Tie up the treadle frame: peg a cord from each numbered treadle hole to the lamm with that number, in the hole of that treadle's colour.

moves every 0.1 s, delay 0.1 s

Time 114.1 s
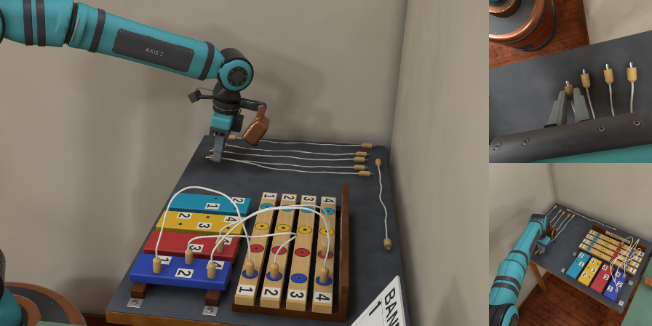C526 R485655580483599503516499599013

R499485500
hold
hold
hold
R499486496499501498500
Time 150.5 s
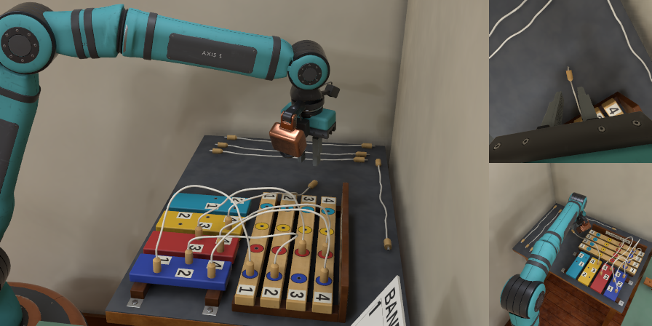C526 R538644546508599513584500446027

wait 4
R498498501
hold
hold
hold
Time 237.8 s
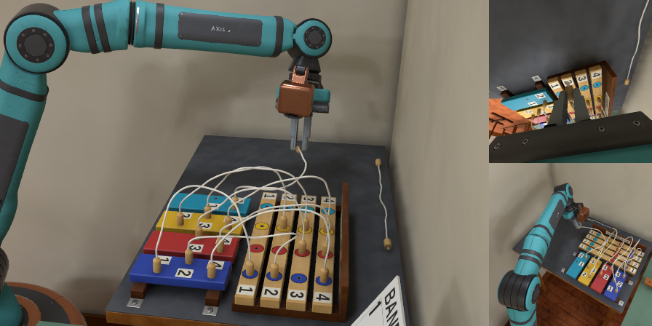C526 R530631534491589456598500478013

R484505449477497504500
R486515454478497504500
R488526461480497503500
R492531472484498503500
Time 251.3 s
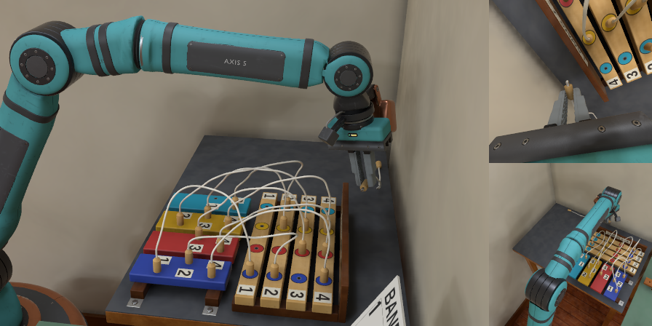C526 R559633501523597501419519555013

R465497528509520495500
R465497527508520495500
R466497526508520494500
R466498526508521494500
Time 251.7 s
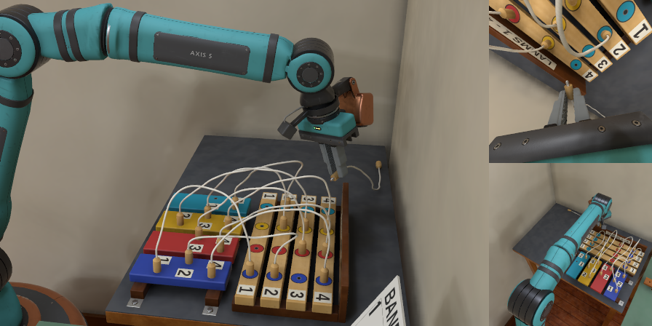C526 R547632510530595504437516576013

R466498527507521493500
R466497527506521493500
R466497527506520493500
R467497526505520493500
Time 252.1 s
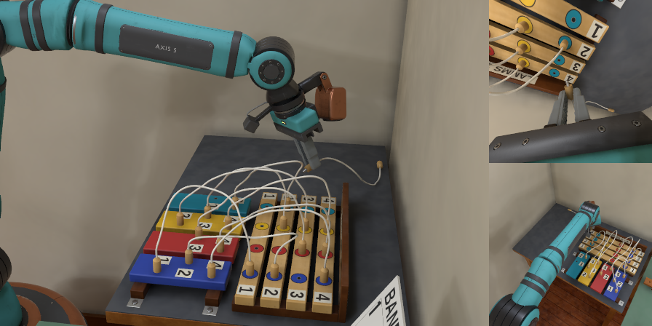C526 R535632520539592503460513591013

R467498526505521492500
R467498526504521491500
R466497525504521491500
R467497523503520491500
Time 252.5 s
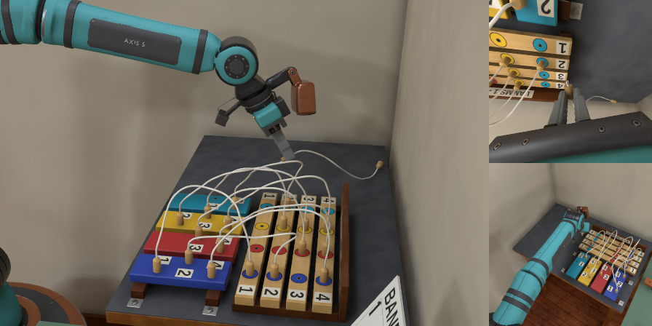C526 R524632529548588497487510599013

R467497519503521491500
R468498514502521491500
R467499507501521491500
R468499501500521491500
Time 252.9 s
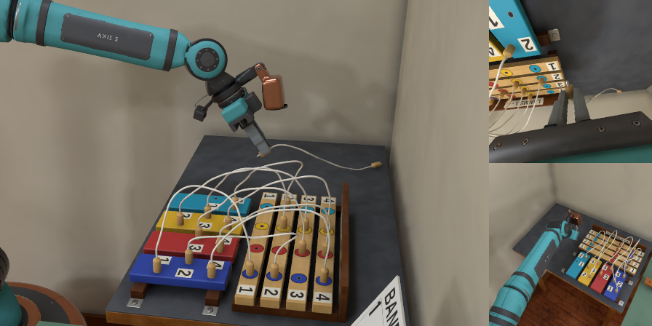C526 R512631536556582486513507599013

R468500494500521491500
R468500488499521491500
R468501482499521491500
R469502477498521491500
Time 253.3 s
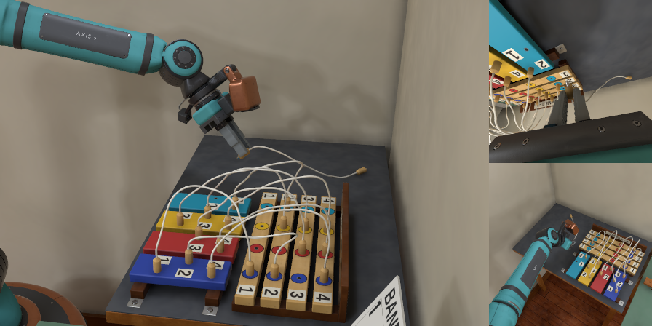C526 R499632532559574469542504591013

R471504475497521491500
R473507474497521492500
R478514475496521492500
R484521477496520493500
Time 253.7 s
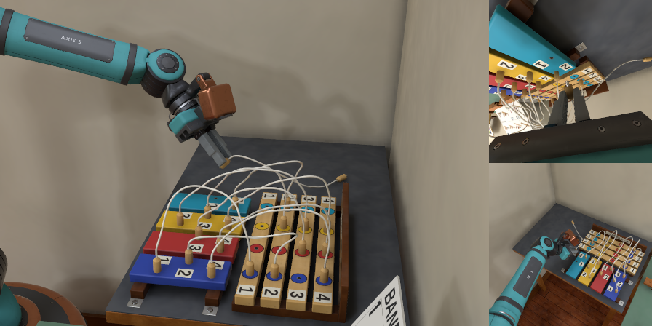C526 R490635523557567452564501577013

R493525483496516495500
R500525489497511496500
R502518494499506498500
hold
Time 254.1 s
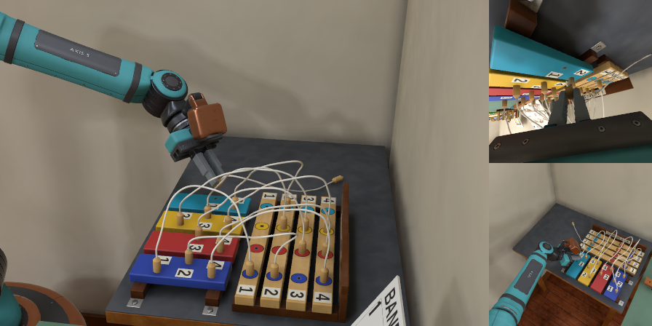C526 R489643519552562441575500566013

hold
R499499500500500500500
hold
hold
R498503501
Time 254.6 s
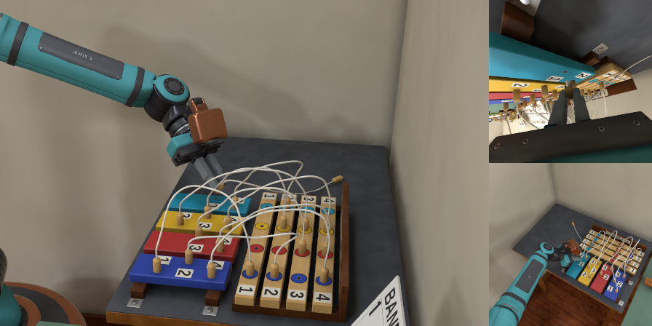C526 R489644518551562440576500565013

R498507502
R498510502
R498510501
R499507500
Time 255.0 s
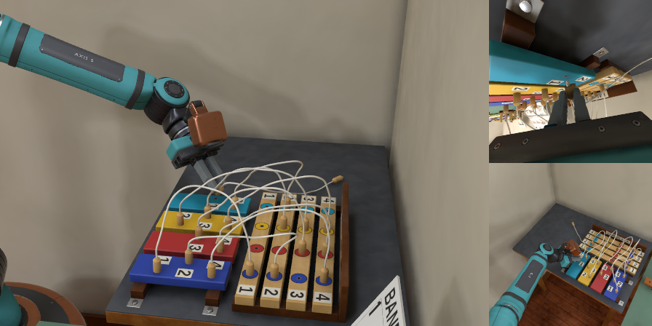C526 R489647519551562440576500565013

R500504499
R499503500
R498503501
R497503502
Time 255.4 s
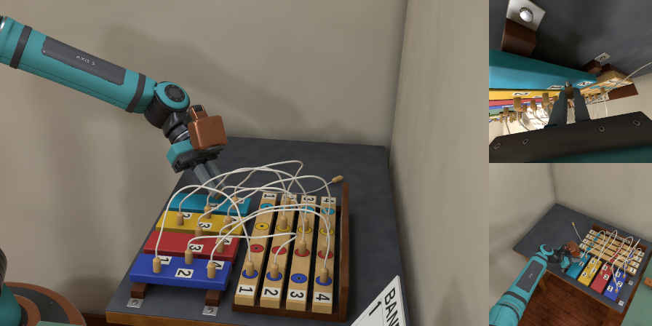C526 R489649519552561440576500565013

R496503503
R495502504
R494501505
R494500506
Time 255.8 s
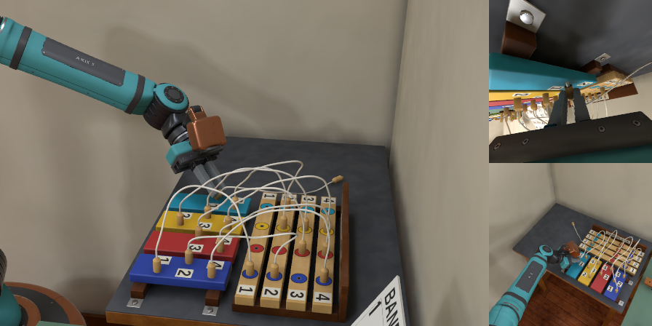C526 R488649519552560440576500565013

R493499507
R493499507
R493499507
R496500504
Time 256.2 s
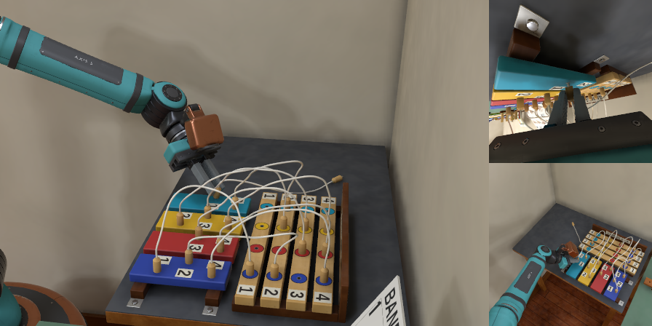C526 R487648521552561440576500565013

R499500501
hold
hold
hold
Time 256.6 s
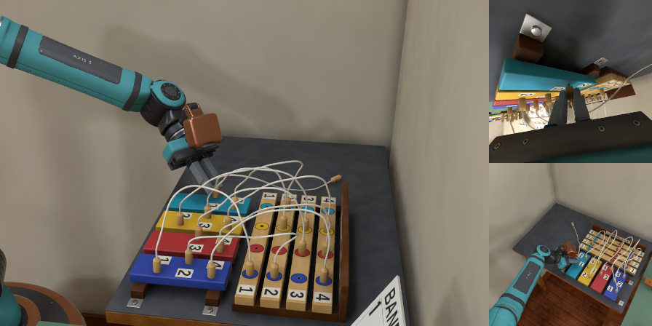C526 R486648522551561440576500565013

R500500499
R501500498
R500500498
R499499498
R498499500
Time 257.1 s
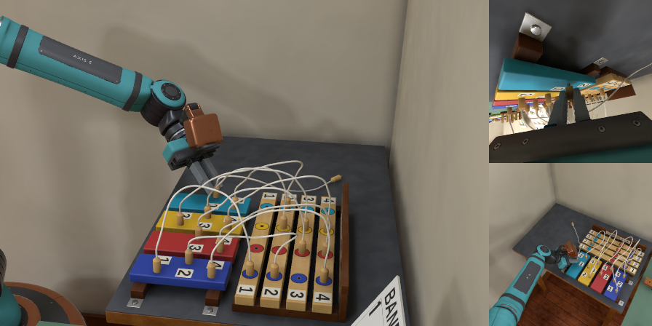C526 R486648522551562440576500565013

R498499501
hold
R500499501
R501499500
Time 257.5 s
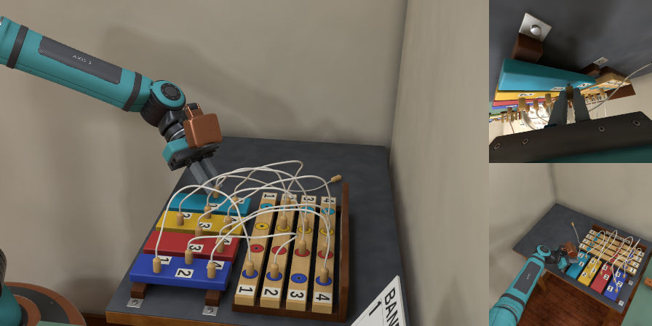C526 R486648522552561440576500565013

hold
R500499499
hold
R499499500
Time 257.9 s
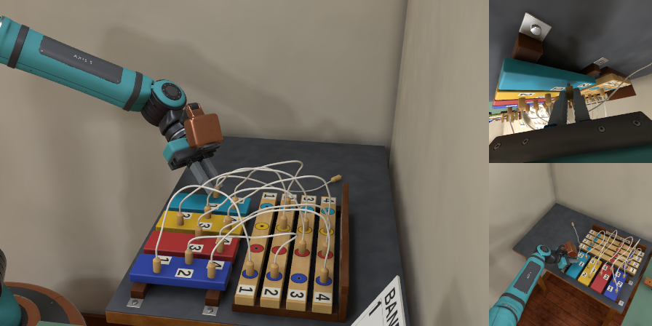C526 R486648522551562440576500565013

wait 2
R499502500
R499505500
R499508500
R499509500
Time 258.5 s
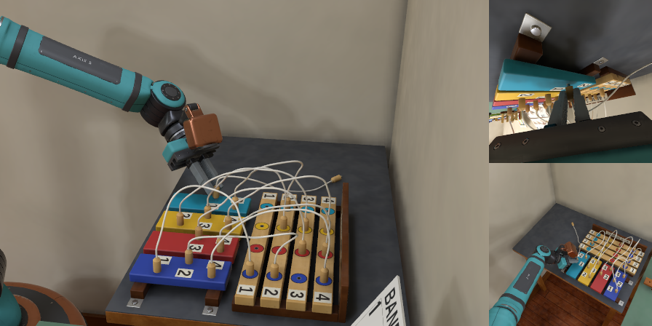C526 R486649522552561440576500565013

R500509500
hold
R500505499
hold
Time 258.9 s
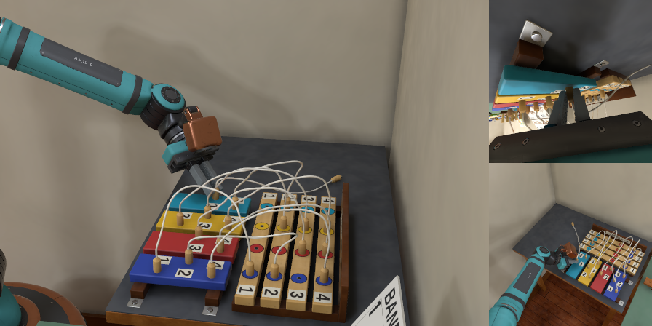C526 R486650522552560440576500565013

hold
R500501499
R500497500
R499496500
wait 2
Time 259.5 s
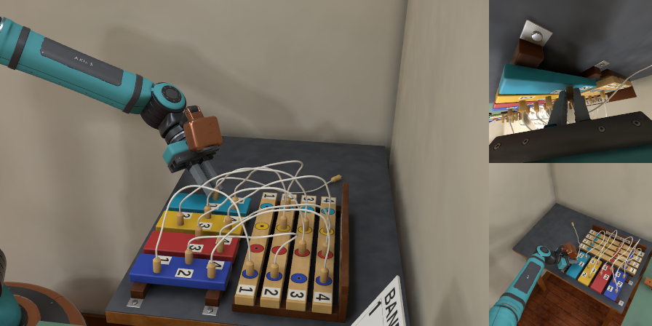C526 R486650522551562440576500565013

R499496500500500499510
R499496500499500499508
hold
hold
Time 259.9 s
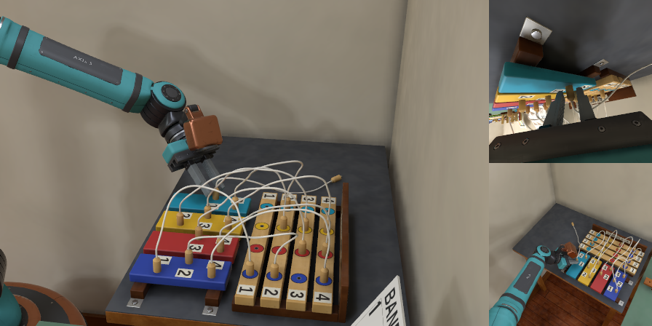C526 R486649522551562440576500565022

R499498500500501500500
R496488504502503501500
R493478509504506503500
R498471514507510505500
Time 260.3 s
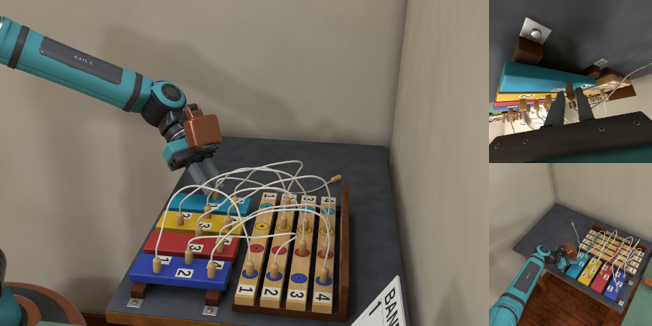C526 R486648522550562440577500564021

R507471516509514506500
R519477516510517507500
R525483514511518507506
R529488513512518506500
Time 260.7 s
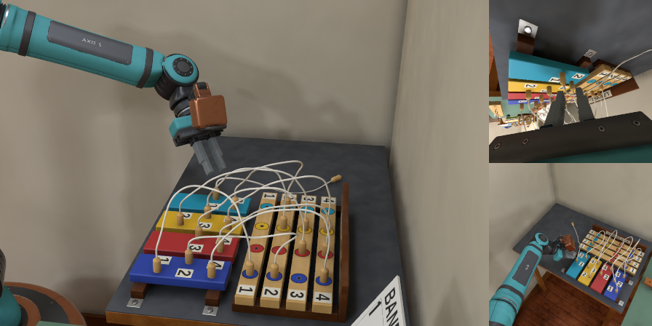C526 R489638528534572440587500549021

R530491512512518505500
R531494513512518505500
R531496513513518504500
R531497513513518503500
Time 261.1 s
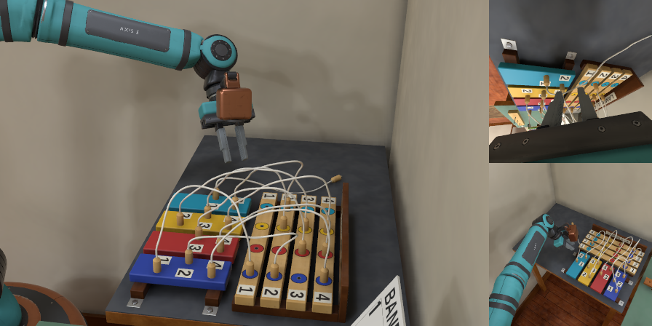C526 R499636532518581445595500531027

R531498513513518502500
R532499513513518502500
R532499514513518501500
R532499514514518500500
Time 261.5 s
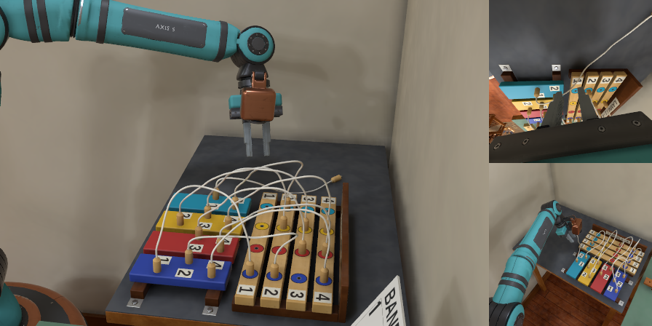C526 R510635537504590457600500509027

R531498514514518499500
R532499514514518498500
R532499515513518498500
R532500514513518497500
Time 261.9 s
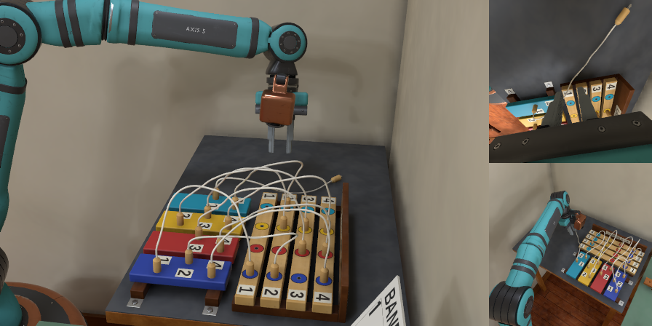C526 R524635543496597475599500483027

R531500514513518496500
R531501514513518496500
R531502514513518495500
R531504513512518494500
